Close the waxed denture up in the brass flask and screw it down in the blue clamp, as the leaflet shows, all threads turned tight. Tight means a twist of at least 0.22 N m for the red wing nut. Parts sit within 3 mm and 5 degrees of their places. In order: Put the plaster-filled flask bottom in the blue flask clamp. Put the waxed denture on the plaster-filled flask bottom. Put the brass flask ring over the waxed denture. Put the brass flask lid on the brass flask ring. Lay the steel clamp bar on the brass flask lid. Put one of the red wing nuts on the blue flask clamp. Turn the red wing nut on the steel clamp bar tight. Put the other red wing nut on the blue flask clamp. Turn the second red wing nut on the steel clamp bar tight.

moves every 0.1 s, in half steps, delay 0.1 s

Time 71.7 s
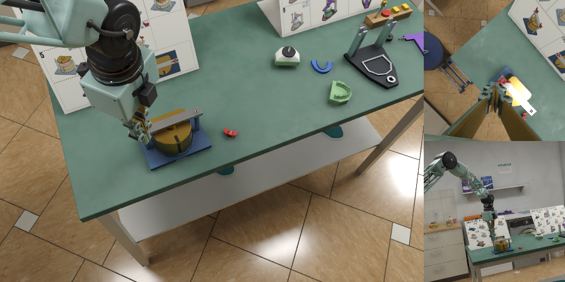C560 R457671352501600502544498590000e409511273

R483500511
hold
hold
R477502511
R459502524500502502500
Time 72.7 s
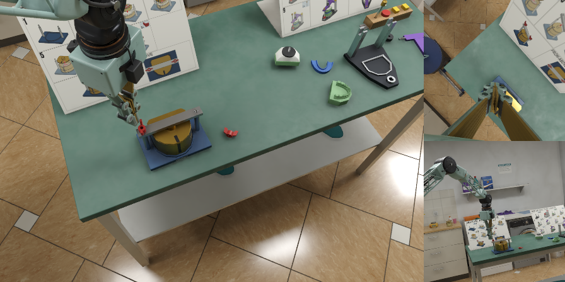C560 R451671366499600499544501590000e405517281

R556500489
R563500471
R558500467
R530502456
R497500446
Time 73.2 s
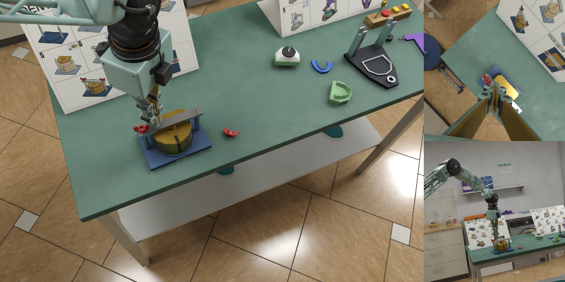C560 R464671363499600500544501590000e412522280

R473500439
R463498446
R453498476
R444498511
R439502531
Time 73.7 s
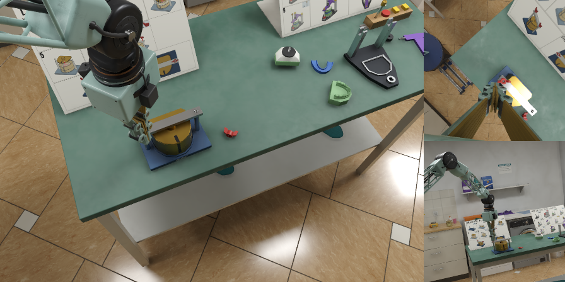C560 R457671352500600502544499590000e410511273

R442502535
R472500543
R503500554
R527502561
R537502554
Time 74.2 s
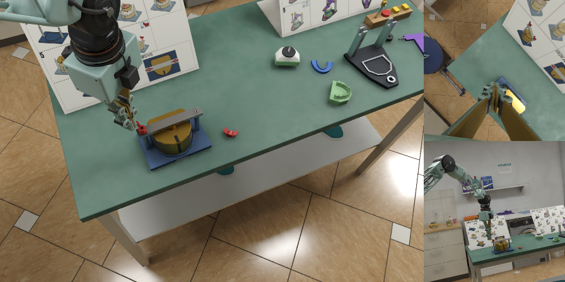C560 R449671361500600500544500590000e404514280

R547502524
R558500489
R563500471
R558500467
R528502459
